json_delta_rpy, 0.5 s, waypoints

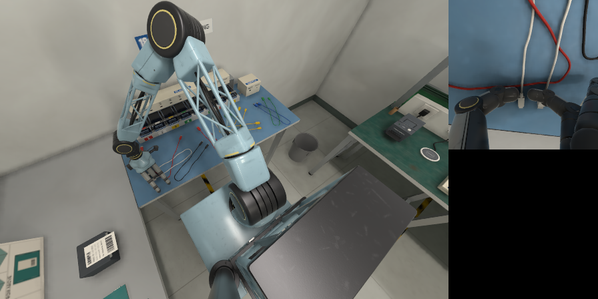R 527 281 806, -8 -1 -100, -98 -17 8, 14, tips 0 -20 158, 30 125 157, 0 18 160, -30 125 157. Base. Camera -3 164 1630, 44 -31 -85, -57 -82 0

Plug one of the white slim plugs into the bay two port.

{"arm": {"position": {"x": 0.4, "y": 0.6, "z": 0.1}, "rotation": {"roll": 0.0, "pitch": -0.1, "yaw": 0.0}, "grip": 0.03, "thumb": {"thumb_x": 0.0, "thumb_y": 5.0, "thumb_z": 0.0}, "index": {"index_x": 0.0, "index_y": 0.3, "index_z": 0.1}, "middle": {"middle_x": 0.0, "middle_y": -5.0, "middle_z": 0.0}, "ring": {"ring_x": 0.0, "ring_y": 0.3, "ring_z": 0.1}}}
